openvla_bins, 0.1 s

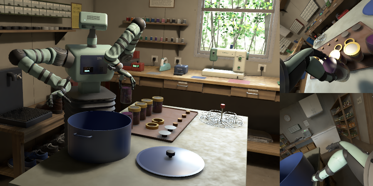R -403 52 1510, 59 52 -61, -76 11 -64, 81, tips 13 -9 103, 20 88 104, 5 88 105. L -82 -33 1778, -4 98 21, -100 -4 -5, 57, tips 13 -7 105, 20 -78 107, 5 -76 105. Base. Camera 571, 5 -97 -23

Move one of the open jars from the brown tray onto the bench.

112 124 115 128 131 129 255 128 128 128 128 128 128 128 128 128 124 142 138 128 123 127 135 128 128 128 128 128 128 128 128 128 128 128 128
